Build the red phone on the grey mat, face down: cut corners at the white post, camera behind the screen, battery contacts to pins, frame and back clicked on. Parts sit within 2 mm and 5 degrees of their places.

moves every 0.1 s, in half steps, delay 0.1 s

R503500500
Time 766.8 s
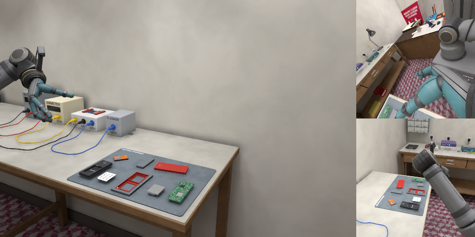C516 R415546428591540489472540413081t513490603i518589604m503590605e326561419

B505500500
B519498500
B535497500
B547496500
B548496500
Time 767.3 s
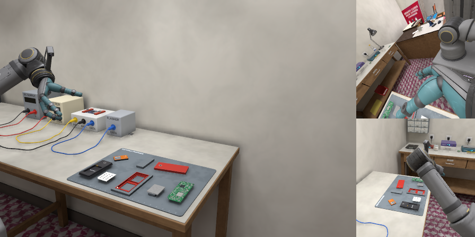C516 R424546436591540489472540413081t513490603i518589604m503590605e335561427

B540496500
B523498500
hold
hold
hold
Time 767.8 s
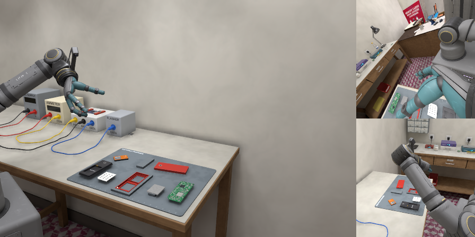C516 R432546442591540489472540413081t513490603i518589604m503590605e344561434

hold
hold
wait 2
Rm500498500
Ri498500500m500484499
Ri496500500m500463488
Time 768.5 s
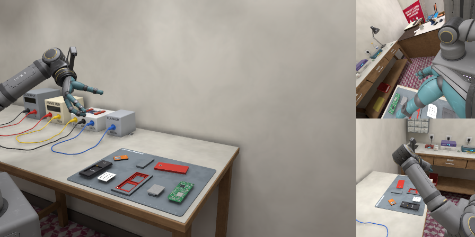C516 R432546442591540489472540413081t513490603i517589604m503586605e344561433

Ri496500500m501453468
Ri497500500m502463463
Rm502483472
Rm501495487
Rm500498494
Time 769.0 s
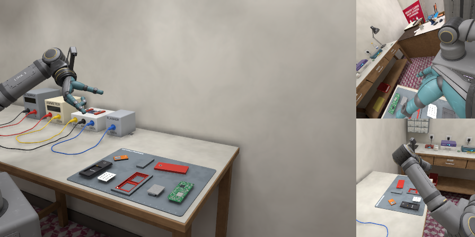C516 R433546442591540489472540413061t513489603i513589604m505537567e344561433

Rm500500496
Rm500500497
R507502497500500503500
R513506492503500507500
R521512488504502512500
R527516483504502515500
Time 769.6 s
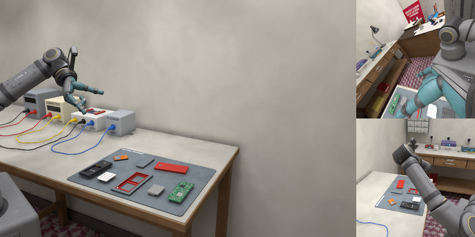C516 R434547442590542489471540413061t513489603i513589604m505536563e344560434

R535522478505504521500
R540528475509502526500e519458511
R544536470510504531500e528446513
R546542466513502536500
R547550462517502539500
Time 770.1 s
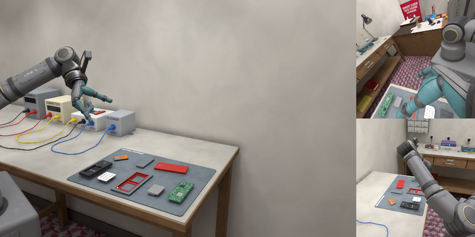C516 R441553437581558490461538416061t513489603i513589604m505536563e349551437

R546554459520500541500e543436509
R542560459523500543500e548428505
R536566459529500545500e553420498
R531568463534498546500e560416491
R523570467540496548500e565416485
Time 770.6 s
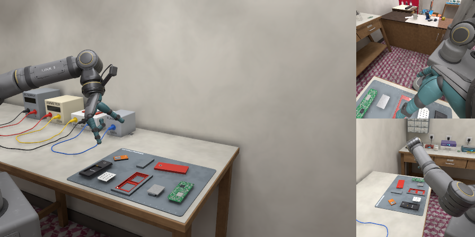C516 R449567429557582502448538423061t513489603i513589604m505536563e361536437

R515568476544494546500e569412475
R507564483550494543500e572412465
R499556494555492539500e571410452
R492546504562492537500e573412439
R487532518566490532500e571414425
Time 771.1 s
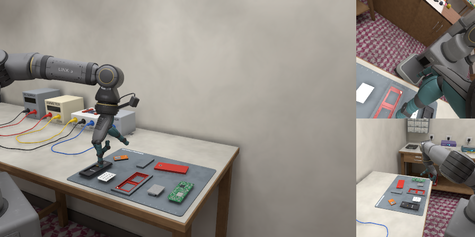C516 R450582426527589536438544435061t513489603i513589604m505536563e376516429

R487518528570488525500e567418413
R487500540576484517500e559424400
R488484551581480506500e553430388
R494468567587474488500e543438378
R500452579588468467500e531450377
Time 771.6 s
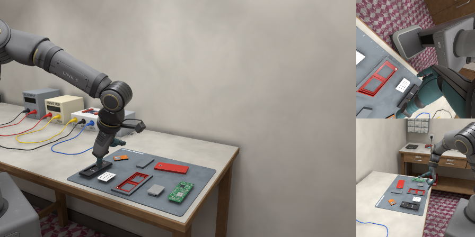C516 R447583435507558581436565459061t513489603i513589604m505536563e389500407

R508440582582464443500e515462386
R512430580569464424500e500474400
R512422573557468410500e485480411
R511414564544472404500
R507408552533478396500
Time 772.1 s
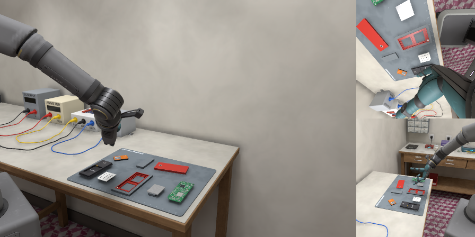C516 R448569452497508600478597491061t513489603i513589604m505536563e391494389

R500406542521482392500e445492436
R494412533509486394500e433496450
R485428528496492402500e426500469
R470454535489496419500e430504485
R455492542486504448500e442504498
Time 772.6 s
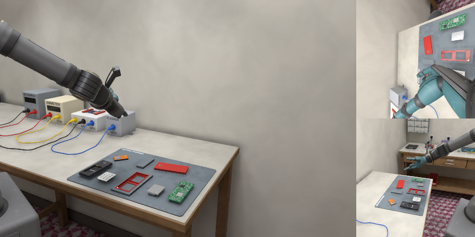C516 R446548462485504599560580506061t513489603i513589604m505536563e375493375

R445530547488512479500e459504513
R433564546488518506500e473504520
R425590540488524523500e484502526
R427606527481528526500e496500529
R446608511469530512500
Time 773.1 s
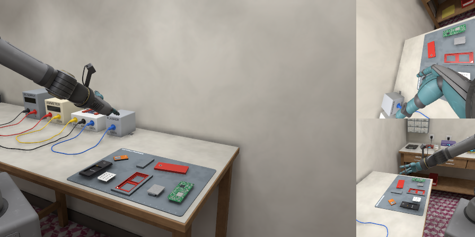C516 R435556470495514599568573493061t513489603i513589604m505536563e369493378

R479588495453522491500
R513562482438510470500e541496522
R535536476429498462500e547498516
R542522469425490464500
R540514465426486472500
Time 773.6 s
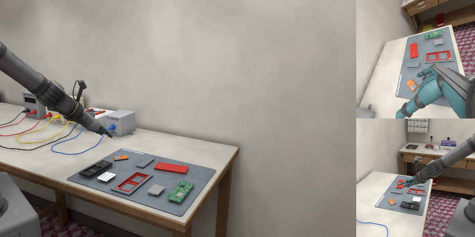C516 R432574469512547588570559459061t513489603i513589604m505536563e375493383

R535512461428484481500
R529510459432484486500
R525508459433484491500
R519506457438484498500
R513504458442484503500
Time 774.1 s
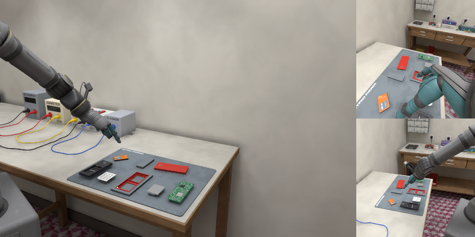C516 R439579458513586549583517447061t513489603i513589604m505536563e384493387

R508504461447486506500
R506502465453486508500
R502502470459488510500
R500500473464490509500
R499500477470492508500
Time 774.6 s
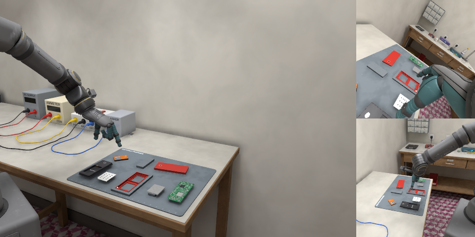C516 R440580449505599515588503453061t513489603i513589604m505536563e389494390

R498498482478494507500
R499498487484496506500
R500498493
R501500496
R501500498
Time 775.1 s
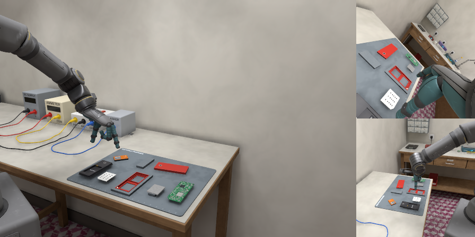C516 R439580446500600500590500456061t513489603i513589604m505536563e391494390

hold
hold
R503512500t500503501i500498501e500500507
R503528500t500508501i499492501
R502556501499498502500t500510498i499489497
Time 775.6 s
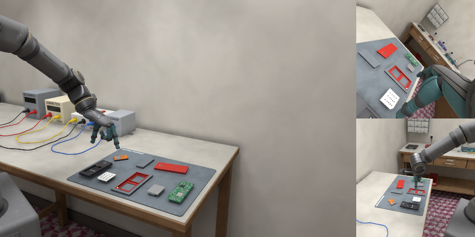C516 R440582445500600500590500456057t513492604i513586605m505536563e391495391

R501576498t500511493i500488492
R501582498t500512488i500491489
R501574498t500510490i500494491
R500554500t500509498i501492498m500500498
R500536500t500500498i500500498m500500499
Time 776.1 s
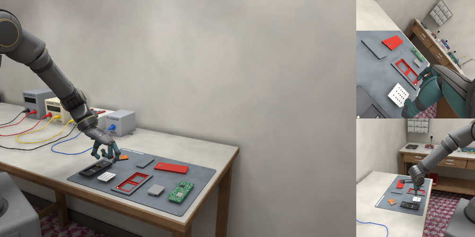C516 R440597445500600499590500456031t513510594i513570595m505536562e399498398

R502518501t500504498i500498499
Rt501514496i502487496m500500499
Rt500498499i500501498m500500501
Rt500499499i500501499
R501498498t500492499i499507499
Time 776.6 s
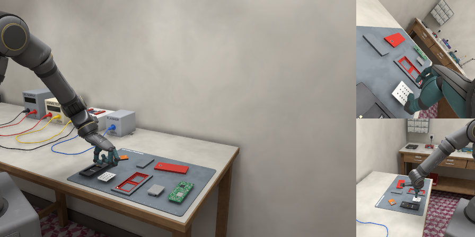C516 R440600446500600500590500457022t513515592i514564593m505536562e401499399

hold
Rt500498499
Ri500501499
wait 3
R502512501
R500524500
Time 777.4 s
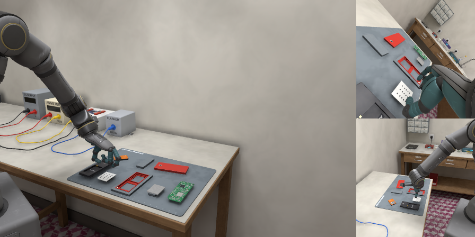C516 R440600445500600500590500457030t513510591i513569591m505536562e400499399

R499536502
R499538502500502500500
R499534502
R500530500
R501526498
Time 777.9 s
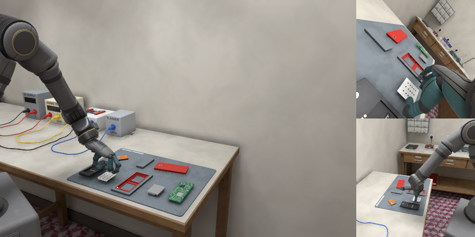C516 R439607446500600500590500456030t513510591i513569591m505536562e405503403

R501522498
R502514501
hold
hold
Rt500503500i500497500
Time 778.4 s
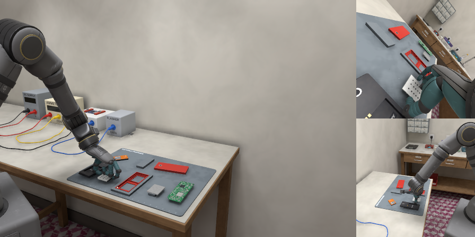C516 R439611446500600500590500456030t513510591i513569591m505536562e406504405

Rt501506499i501492500
Ri500495500
Rt500504500i500495500
Rt499500500i500499499m500500499
Rt499501500i500498499m500500498
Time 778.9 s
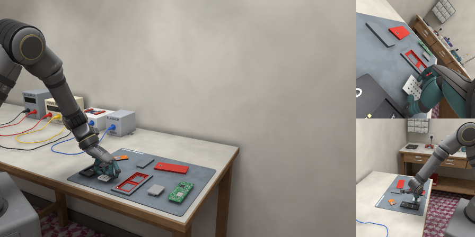C516 R439611446500600500590500456024t514514590i513564592m505536562e406504405

Ri501497499m500500497
Rt500502500i500497500
Rm500500497
Rt500502500
Rm500500498
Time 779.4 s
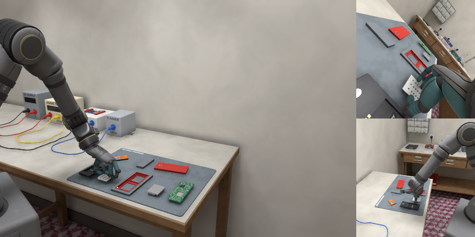C516 R439611446500600500590500456024t513514591i513564591m505537559e406504405

Rm500500498
R501500498
R501494498
R501488498
R500480500t500503499i500497499
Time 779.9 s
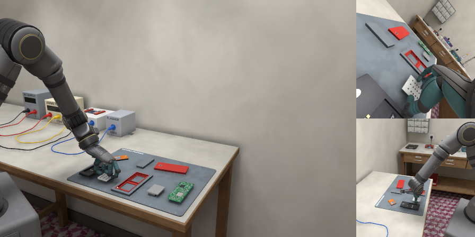C516 R439610446500600500590500456023t513514591i513563591m505537556e406503404

R503472500503500500500
R513464492508500496500
R529462484516498492500i500498500
R548472470526500487500t500502500i500498500
R563484464533500484500t501503501i500498501m500500506
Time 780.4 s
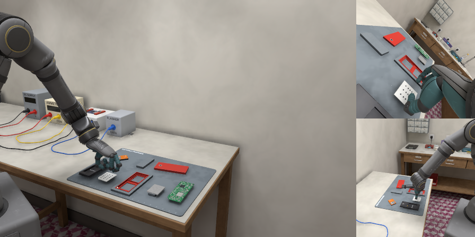C516 R443603444504600508590500456019t513517590i514560591m505537556e401499398

R569494458537500482500t501501500i500499500
R567500462537498482500t501499501i500500501
R544502473526498487500t500500499i500499500
Rt500502500i500497500m500500499
Rt500501500i500499500m500500501
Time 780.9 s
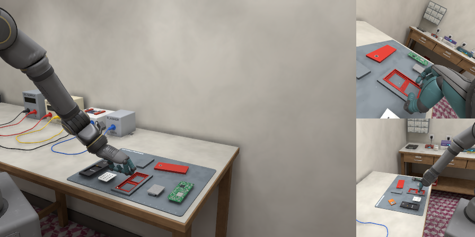C516 R455602438514594530590500457017t514518590i514559591m505536562e398497393

Rt500501500i500501500m500500501
Rm500500501
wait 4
Rt500499500i500501500
R495496504496500502500t499493501i499506500
R486494510492500504500t498490501i499509500
R470488518481502509500i499508500
